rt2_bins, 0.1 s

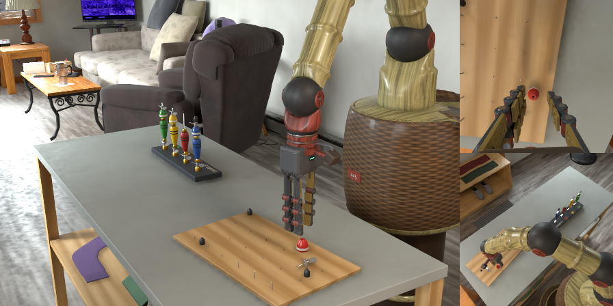R 550 303 78, 0 -1 -100, -92 -38 1, 38. Base. Camera 1148 1339 628, -37 -88 -31, -92 39 -3

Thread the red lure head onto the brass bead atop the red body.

0 128 130 125 128 128 128 182 128 128 128
